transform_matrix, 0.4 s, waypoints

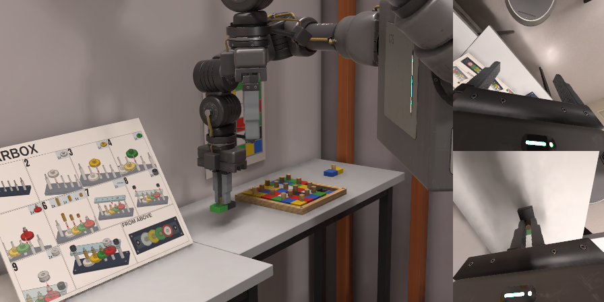R 439 -402 63, 1 0 -100, -77 64 0, 12. L 383 64 330, 0 0 -100, 0 100 0, 110. Base. Camera 414 1119 539, 1 -97 -23, -100 0 -3
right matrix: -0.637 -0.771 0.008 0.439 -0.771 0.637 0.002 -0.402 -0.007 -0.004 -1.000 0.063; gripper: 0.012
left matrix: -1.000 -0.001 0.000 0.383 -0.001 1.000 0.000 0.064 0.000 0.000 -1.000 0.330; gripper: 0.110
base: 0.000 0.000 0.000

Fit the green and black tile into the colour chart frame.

right matrix: -0.908 -0.419 -0.001 0.368 -0.419 0.908 0.000 -0.466 0.001 0.000 -1.000 0.078; gripper: 0.000
left matrix: -1.000 -0.001 0.000 0.382 -0.001 1.000 0.000 0.064 0.000 0.000 -1.000 0.330
